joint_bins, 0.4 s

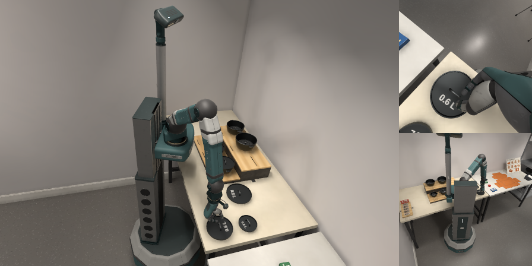R joints 52 44 120 14 111, 347 -322 73, 59 16 -79, -75 -26 -61, 8, tips 16 31 124, 15 63 125, 6 44 74. Torso joints 753. Base. Camera 256 -1121 1151, -5 82 -57, 99 11 7

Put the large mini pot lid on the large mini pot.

130 130 126 129 133 20 128 128 128 128 128 128 128 128 128 128 128 128 128
